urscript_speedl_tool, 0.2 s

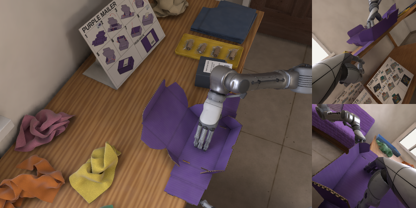R 194 1036 705, -3 100 -3, -44 -4 -90, 104, tips 9 -12 132, 25 113 135, 6 113 135, -11 113 132. L 164 1117 410, -26 91 33, 56 42 -71, 0, tips 27 -85 102, 31 -118 131, 5 -43 71, -11 -41 63. Base. Camera 1832, -1 77 64, 100 1 0

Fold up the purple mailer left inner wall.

speedl(in_tool([0.000, 0.000, 0.000, 0.00, 0.00, 0.00]), a=5) # right
rq_move(26) # right
set_thumb([0.000, 0.000, 0.000]) # right
set_index([0.000, 0.000, 0.000]) # right
set_middle([0.000, 0.000, 0.000]) # right
set_ring([0.000, 0.000, 0.000]) # right
speedl(in_tool([-0.016, -0.061, -0.057, 0.00, 0.00, 0.00]), a=5) # left
rq_move(255) # left
set_thumb([0.000, 0.000, 0.000]) # left
set_index([0.000, 0.000, 0.000]) # left
set_middle([0.000, 0.000, 0.000]) # left
set_ring([0.000, 0.000, 0.000]) # left
set_base([0.000, 0.000, 0.00])
